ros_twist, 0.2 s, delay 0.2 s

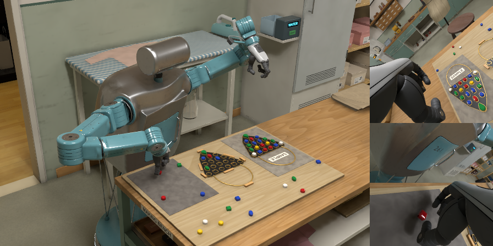R 336 -206 852, 0 0 -100, -35 94 0, 21, tips 17 21 107, 17 72 107, 7 44 74. L 451 292 1116, 0 -1 -100, -98 19 -1, 21, tips 16 -22 107, 17 -72 108, 6 -44 74. Base. Camera 1322 -1333 1842, -54 70 -46, 79 62 1

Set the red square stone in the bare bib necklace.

right_twist: {linear: {x: -0.005, y: -0.002, z: -0.033}, angular: {x: 0.00, y: 0.00, z: 0.00}}
right_gripper: {position: 0.014}
right_thumb: {thumb_x: 0.000, thumb_y: 0.017, thumb_z: 0.000}
right_index: {index_x: -0.002, index_y: -0.017, index_z: 0.000}
right_middle: {middle_x: 0.000, middle_y: 0.000, middle_z: 0.000}
left_twist: {linear: {x: 0.000, y: 0.000, z: 0.000}, angular: {x: 0.00, y: 0.00, z: 0.00}}
left_gripper: {position: 0.021}
left_thumb: {thumb_x: 0.000, thumb_y: 0.000, thumb_z: 0.000}
left_index: {index_x: 0.000, index_y: 0.000, index_z: 0.000}
left_middle: {middle_x: 0.000, middle_y: 0.000, middle_z: 0.000}
cmd_vel: {linear: {x: 0.000, y: 0.000}, angular: {z: 0.00}}
